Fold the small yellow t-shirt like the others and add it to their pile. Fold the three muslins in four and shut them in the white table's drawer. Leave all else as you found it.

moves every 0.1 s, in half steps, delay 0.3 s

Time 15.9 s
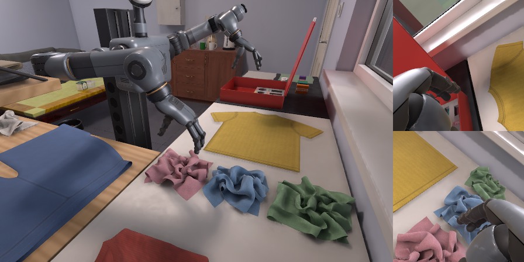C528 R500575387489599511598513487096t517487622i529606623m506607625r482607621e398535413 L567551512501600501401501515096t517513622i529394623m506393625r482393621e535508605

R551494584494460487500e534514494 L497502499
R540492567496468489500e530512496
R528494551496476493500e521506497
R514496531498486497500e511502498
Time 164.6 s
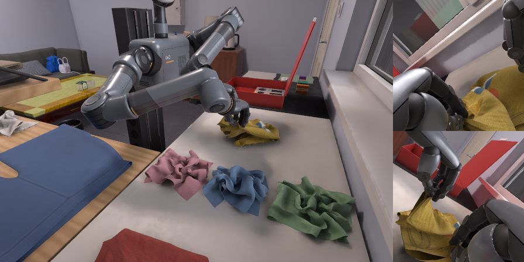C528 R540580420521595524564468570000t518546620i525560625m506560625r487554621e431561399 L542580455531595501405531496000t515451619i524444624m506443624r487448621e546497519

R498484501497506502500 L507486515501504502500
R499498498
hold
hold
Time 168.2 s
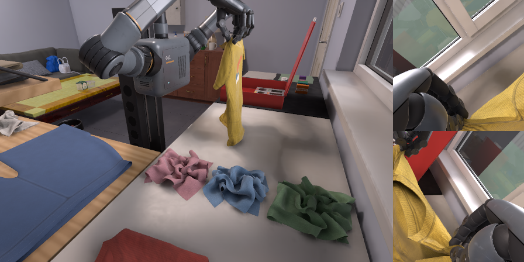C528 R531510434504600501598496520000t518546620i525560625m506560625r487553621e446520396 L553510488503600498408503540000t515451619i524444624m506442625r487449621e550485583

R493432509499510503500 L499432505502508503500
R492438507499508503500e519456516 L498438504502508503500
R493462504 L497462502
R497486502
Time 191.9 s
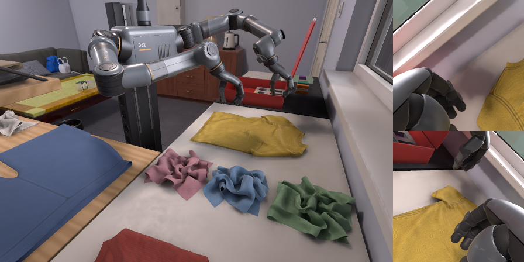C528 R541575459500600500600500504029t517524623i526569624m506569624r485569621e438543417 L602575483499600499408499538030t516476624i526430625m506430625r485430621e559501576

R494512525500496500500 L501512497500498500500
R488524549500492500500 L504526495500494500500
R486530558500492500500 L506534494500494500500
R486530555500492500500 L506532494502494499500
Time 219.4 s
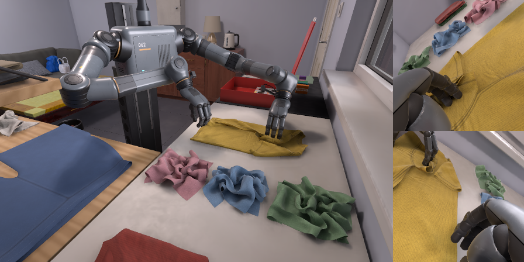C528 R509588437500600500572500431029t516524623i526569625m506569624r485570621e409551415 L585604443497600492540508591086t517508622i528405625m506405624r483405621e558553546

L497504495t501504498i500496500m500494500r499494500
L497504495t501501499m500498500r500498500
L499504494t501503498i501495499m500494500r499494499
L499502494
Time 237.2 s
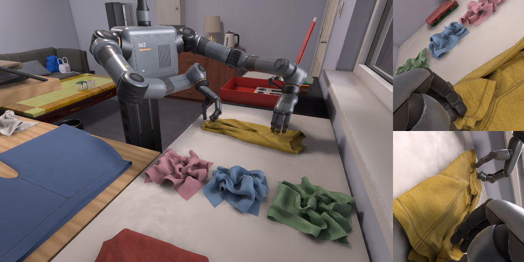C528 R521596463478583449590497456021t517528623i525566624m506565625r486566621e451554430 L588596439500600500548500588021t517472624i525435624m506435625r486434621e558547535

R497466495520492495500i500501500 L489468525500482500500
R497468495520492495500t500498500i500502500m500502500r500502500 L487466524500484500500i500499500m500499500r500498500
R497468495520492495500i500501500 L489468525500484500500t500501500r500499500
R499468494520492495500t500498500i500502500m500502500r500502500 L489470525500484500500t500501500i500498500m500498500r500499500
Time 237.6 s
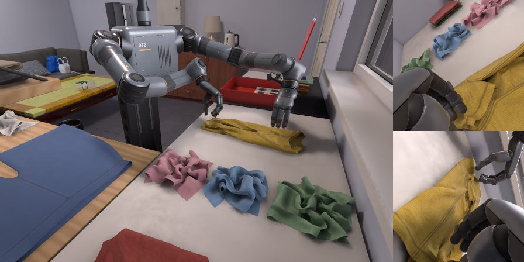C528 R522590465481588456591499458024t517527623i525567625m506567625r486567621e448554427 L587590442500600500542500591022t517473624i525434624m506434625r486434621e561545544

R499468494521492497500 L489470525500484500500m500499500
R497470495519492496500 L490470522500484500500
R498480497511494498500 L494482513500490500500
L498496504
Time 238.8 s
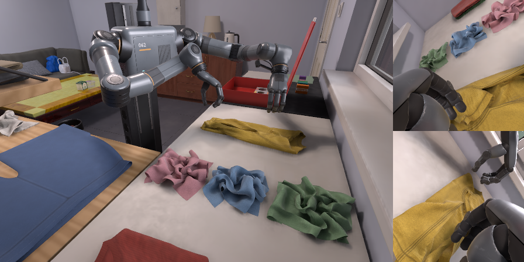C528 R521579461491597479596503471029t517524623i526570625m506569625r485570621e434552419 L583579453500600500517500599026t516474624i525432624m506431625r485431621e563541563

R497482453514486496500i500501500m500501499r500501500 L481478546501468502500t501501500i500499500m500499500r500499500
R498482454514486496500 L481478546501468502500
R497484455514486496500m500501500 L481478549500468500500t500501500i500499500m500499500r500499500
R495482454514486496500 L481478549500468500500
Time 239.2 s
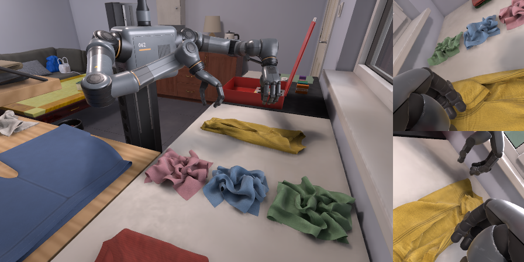C528 R520575452496599488598502483029t517524623i526570625m506569625r485570621e422551416 L579574464500600500492500600029t516476624i526431624m506430625r485430621e561536577

R496482458512486497500 L482480544501470502500e483452545
R498490473508492498500 L488488526501482502500
R499498491
R502500499500500500500
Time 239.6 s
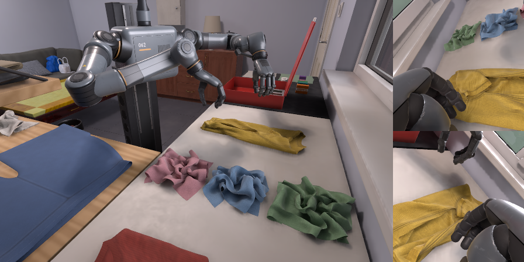C528 R520571442499600498600500494030t517524623i526571625m506571625r485571621e413549414 L574569475500600500468500595030t517477624i526430624m506429625r485429621e557526589

L502500499
R498500501
R495500499 L498498497 B500500501
R495500496 L497498495500502500500 B500500503
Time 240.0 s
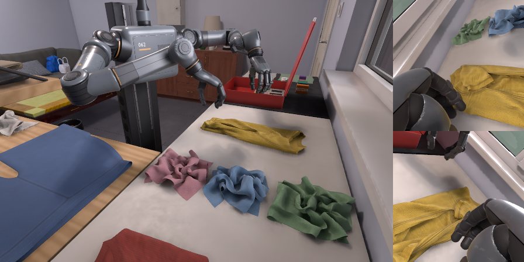C528 R520570440500600500600500497030t517524623i526571625m506571625r485571621e412549414 L574568477500600500464500593031t517477624i526430624m506429625r485429621e557525590

R495500496500502500500 L499500494 B500500507
R495500496 L499502494 B500500511
R495500496500502500500 L497500490500502500500 B500500513
R490500492500504500500 L493500485500504500500 B500500515
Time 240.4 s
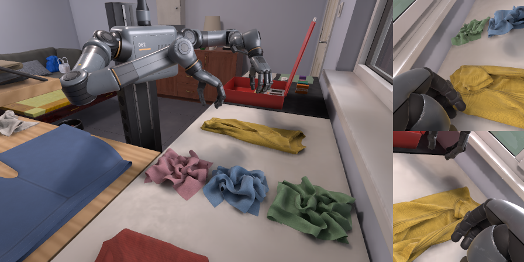C528 R519570440500600500600500497030t517524623i526571625m506571625r485571621e412549414 L573568476500600500464500593031t517477624i526430624m506429625r485429621e557526590

R485500486500504500500 L490500480500504500500 B500500516
R481500484500506500500 L489498474500504500500 B500500518
R480500482500506500500 L487498471500506500500 B500500520
R479500480500506500500 L486500469500508500500 B500500521
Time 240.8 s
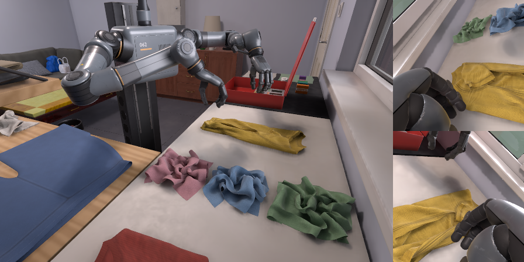C528 R521570442500600500600500498030t517524623i526571625m506571625r485571621e415548412 L575568479500600500462500593031t517477624i526430624m506429625r485429621e556529592

R476500479500508500500 L487500466500508500500 B500500522
R475500478500508500500 L483500461499508498500 B500500523
R473500474500508500500 L482500459499508498500 B500500523
R472500473501508502500 L482500459500508500500 B500500523
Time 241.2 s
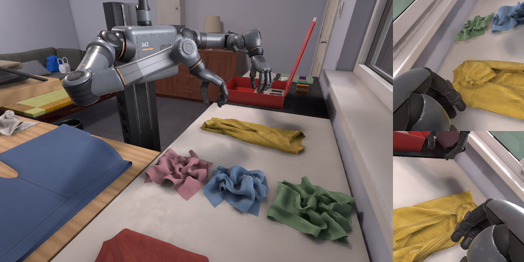C528 R522571443501600500600499500030t517524623i526571625m506571625r485571621e417548411 L575568481499600500461499592031t517477624i526430624m506429625r485429621e555533593

R471498475501508502500 L484498458500508500500 B500500522
R471500475500510500500 L484500458500508500500 B500500522
R473500474500510500500 L482500459498510501500 B500500521
R473500474498508501500 L483500461500510500500 B500500519
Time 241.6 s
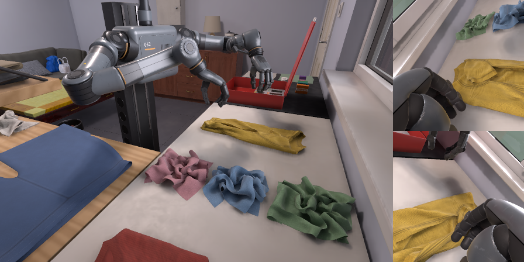C528 R523570443500600501600500501030t517524623i526571625m506571625r485571621e417546409 L576568482500600500460500592031t517477624i526430624m506429625r485429621e554537592

R474500476498508501500 L485498463500508500500 B500500517
R475500478500508500500 L485498463500506500500 B500500516
R478500478500506500500 L487500466499506498500 B500500514
R480498482500506500500 L488500472499506498500 B500500512
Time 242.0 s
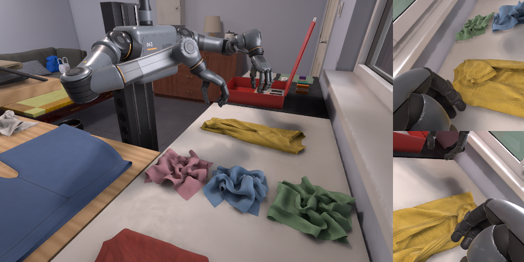C528 R523570443500600500600500500030t517524623i526571625m506571625r485571621e417544408 L575568481500600500461499592031t517477624i526430624m506429625r485429621e553539591

R482500485500506500500 L490500476500506500500 B500500509
R486500488500504500500 L491500477 B500500506
R488500488500504500500 L491500482498504501500 B500500503
R489500490 L493500485
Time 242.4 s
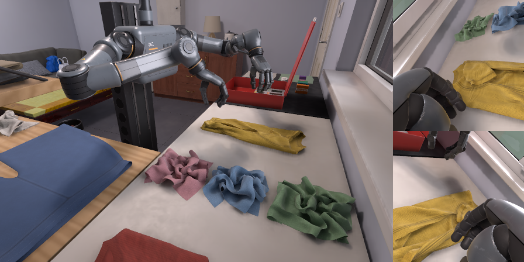C528 R522570442500600500600500499030t517524623i526571625m506571625r485571621e415541407 L575568480500600500461500592031t517477624i526430624m506429625r485429621e553541590

R493500492501502502500 L497498490500502500500
R495500496 L497500495
L498500497
hold
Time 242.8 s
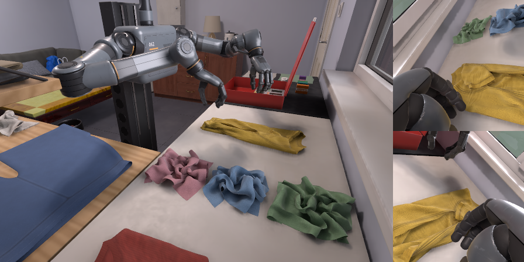C528 R520571441500600500600500497030t517524623i526571625m506571625r485571621e413540407 L574568478500600500463500593031t517477624i526430624m506429625r485429621e553541587

hold
hold
hold
R500502500e498496501 L500502500e498496501
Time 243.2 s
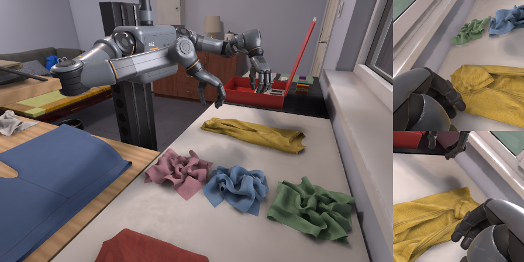C528 R519571441500600501600500497030t517524623i526571625m506571625r485571621e412539407 L574568477500600500463500593031t517477624i526430624m506429625r485429621e553541587

Re497490502 Le497490502
Re495486503 Le497486502
Re495484503 Le497484502
Re495482503 Le495482503
R498500501e494480506 Le495478503
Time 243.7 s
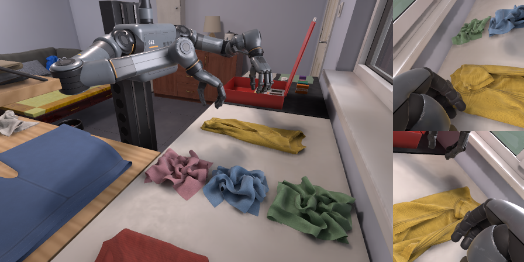C528 R519571440500600501600500497030t517524623i526571625m506571625r485571621e412537408 L574568477500600500463500593031t517477624i526430624m506429625r485429621e553539587

Re494480506 Le495476503
Re496480505 Le495478503
R501502502e497482507 Le493480504
R501500502e497480507 Le492478502
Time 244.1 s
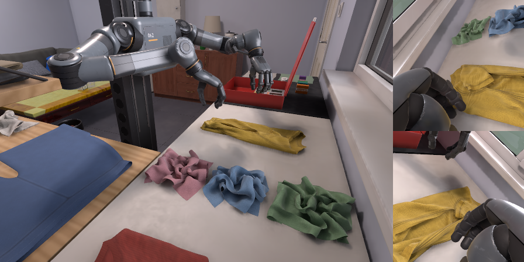C528 R519571440500600501600500497030t517524623i526571625m506571625r485571621e411533409 L574568477500600500463500593031t517477624i526430624m506429625r485429621e552535588

Re497480507 L500500500e495478503
Re496484505 L498498501e495482503
Re498488504 Le497486502
R499498498e498490504 Le497490499
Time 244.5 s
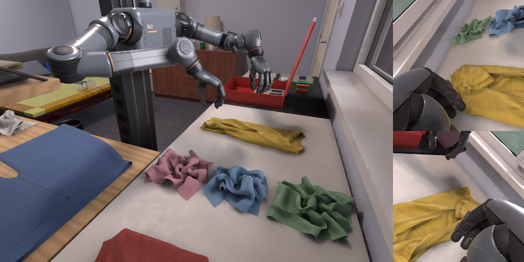C528 R519571441500600500600500497030t517524623i526571625m506571625r485571621e410529410 L574568477500600500463500593031t517477624i526430624m506429625r485429621e550530588

Re497494502
hold
hold
R496508512500498496500t500499500 L472510503497494499500
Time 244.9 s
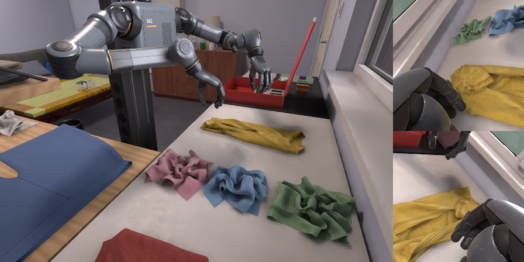C528 R519571440500600500600500497030t517524623i526571625m506571625r485571621e409527411 L574568477500600500463500593031t517477624i526430624m506429625r485429621e550528588

R492518521500498493500 L442522509497488499500t500501500i500499500
R487522524500498493500 L430528512496486498500
R487520524500498493500m500501500 L430528512496486498500
R488522523499498491500 L432530511497486499500
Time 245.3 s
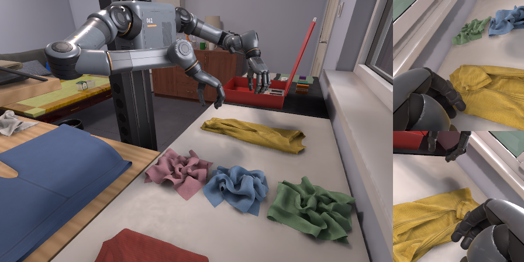C528 R519573443502600501600498498031t516523623i526571625m506571625r485571621e408528412 L568571478500600499459501591031t517477624i526429624m506429625r485429621e548530591

R491524524499498491500 L433530510497486499500m500499500r500499500
R488524523500498493500 L433528510498486497500
R488524523500496493500t500499500i500501500r500501500 L429530510498486497500
R488524523500496493500 L432528511497486499500
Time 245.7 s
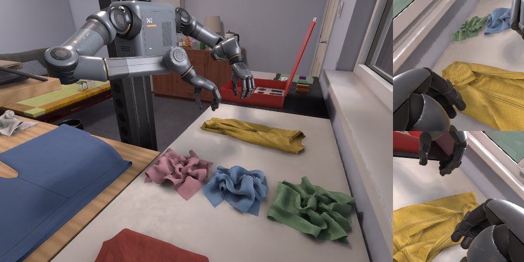C528 R517578448509600500600491499032t516523623i526571625m506571625r485571621e404533415 L553577480502600496450504586032t517477624i526429625m506429625r485429621e542539594

R488524523500498493500 L433528510497486499500t500501500e472536500
R491522524499498491500 L433530510496486498500e470536497
R490524522500498493500 L436530510496486498500e467536496
R493526516 L459528506
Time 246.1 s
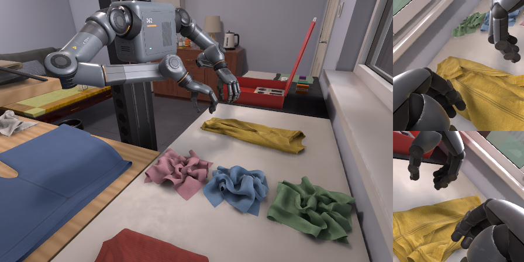C528 R514583453514599501599486502033t516522623i526571625m506571625r485572621e399537419 L537584482504600494441507580032t517477624i526429625m506428625r485428621e536547594

R498526508499500498500 L484530500500498500500
R501528506 L495532499501498502500
R500528504 L497530499
R500526504 L496528500
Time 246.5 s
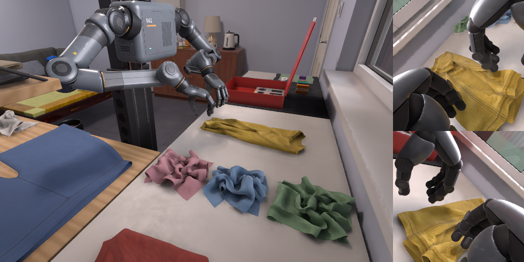C528 R513589456518598500598482502033t516522623i526571625m506571625r485572621e397542423 L528590484506600493436509576033t517478624i526429625m506428625r485428621e530553594

R499526505 L496528500
R500528507 L496530500500498500500
R500526504 L496528500
R499516503 L497516499
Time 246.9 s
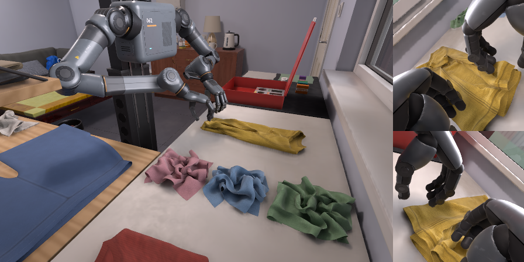C528 R513595457518598500598482502033t516522623i526571625m506571625r485572621e397545426 L527597484505600493435509576033t517478624i526429625m506428625r485428621e528555594

hold
L500500500
hold
hold
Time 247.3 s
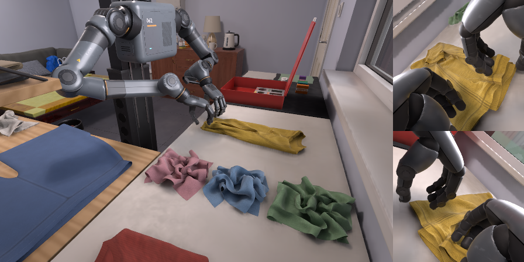C528 R513599458518598500598482502033t516522623i526571625m506571625r485572621e396548427 L527601483505600493434509575033t517478624i526429625m506428625r485428621e527556594

hold
R502498499
L501500502
R502498499
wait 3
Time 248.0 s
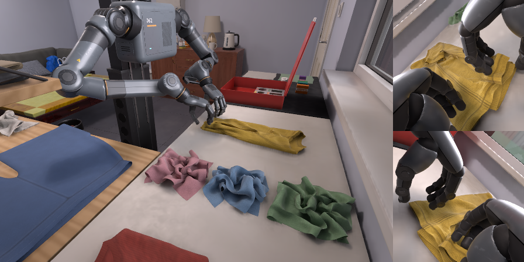C528 R513599458518598500598482502033t516522623i526571625m506571625r485572621e397547427 L527601484505600493434509575033t517478624i526429625m506428625r485428621e527556594

R501506502 L502504499
R501510502 L504506495
R501512502 L506508494
R501512502 L504508495
L502504496
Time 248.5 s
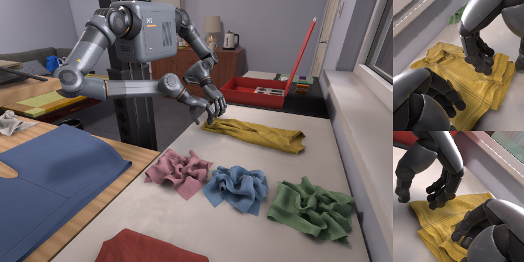C528 R514600458518598500598482502033t516522623i526571625m506571625r485572621e397548428 L527602483505600493434508575033t517478624i526429625m506428625r485428621e527557594

hold
R500500500 L500500500
hold
hold
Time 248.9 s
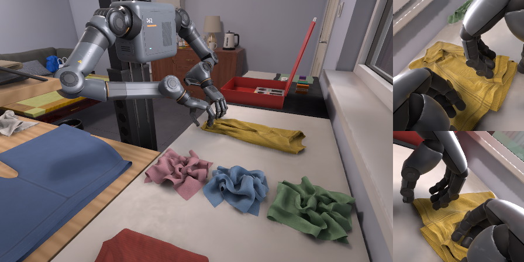C528 R514601458518598500598482502033t516522623i526571625m506571625r485572621e397549428 L528603482505600493434509575033t517478624i526429625m506428625r485428621e527557593

R500502500 L500502500
R500506500 L500506500
R501508502 L500506500
R503506501 L500506500
R502506499 L500506500
R500506500 L500508500
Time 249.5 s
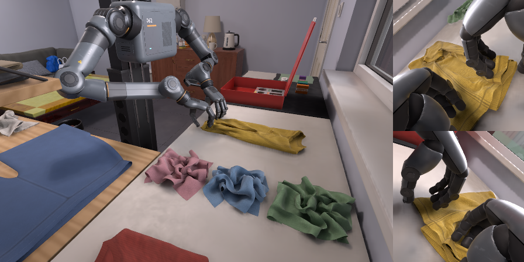C528 R514602458518598500598482502033t516522623i526571625m506571625r485572621e397549429 L528604482505600493434509575033t517478624i526429625m506428625r485428621e526557593

R500506500 L500508500
R500506500 L500508500
R502508499
Rt501501501i500498500m500498500r500498500 Lt501498500i500501500m500502500r500502500
